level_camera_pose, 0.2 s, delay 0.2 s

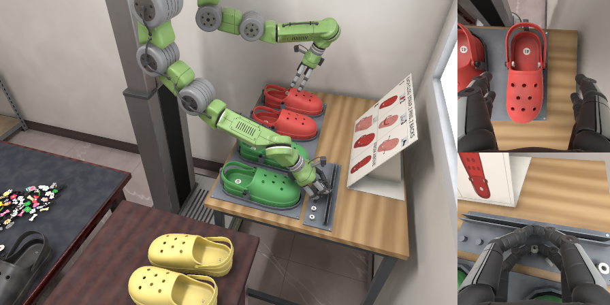R 302 871 788, 66 75 -5, -13 4 -99, 0, tips 18 -7 146, 18 6 146, -18 15 147, -18 -12 146. L 297 756 1360, -34 93 15, 34 -3 94, 126, tips 19 76 145, 18 -76 145, -18 -76 145, -18 76 146. Base. Camera 898, -2 66 75, 100 3 0
R575718447566575495487504401000t500500500i500500500m500500500r500500500 L574689590466593515534497594126t500500500i500500500m500500500r500500500 B500500500

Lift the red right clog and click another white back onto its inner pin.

R576714447567574495487505401000t500502499i500497499m500494498r500505498 Lm500500499
